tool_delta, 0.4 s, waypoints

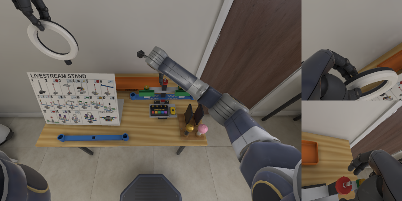R 78 525 502, 1 100 -1, 58 0 81, 56, tips 15 11 124, 24 82 125, 6 83 126, -10 41 65, -22 39 59. L -362 226 469, 0 100 0, 1 0 -100, 16, tips 15 -30 125, 24 -60 125, 6 -61 125, -10 -43 56, -22 -42 51. Base. Head 0 55. Camera 803, 0 82 57, 100 0 0

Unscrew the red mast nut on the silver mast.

R504502502500500503501t500500500i500500500m500500500r500500500l501500499 L502500499500500501486t505471489i497518492m499511495r500501500l501501501 B500500500
